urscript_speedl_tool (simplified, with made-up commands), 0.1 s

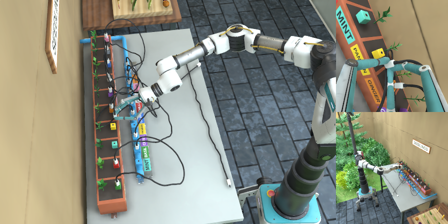R -233 1340 1045, -85 41 -32, -50 -50 70, 12, tips 0 -12 198, -10 7 193, -13 3 198. Base. Camera 2294, 0 78 62, 100 0 0

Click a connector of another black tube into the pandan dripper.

speedl(in_tool([-0.040, 0.051, -0.001, 0.00, 0.00, 0.00]), a=5)
rq_move(186)
set_thumb([0.000, 0.000, 0.000])
set_index([0.000, 0.000, 0.000])
set_middle([0.000, 0.000, 0.000])
set_base([0.000, 0.000, 0.00])
